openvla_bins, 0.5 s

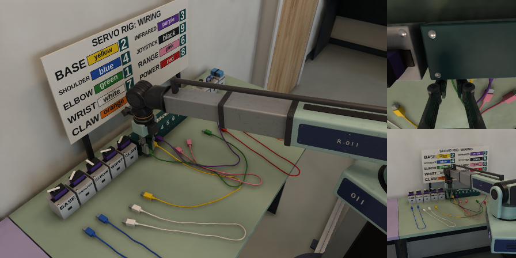R -163 67 1102, 1 77 64, 59 -52 62, 15. Base. Camera 1608, 1 -76 -65

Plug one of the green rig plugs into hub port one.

142 143 117 128 108 111 0 128 128 128
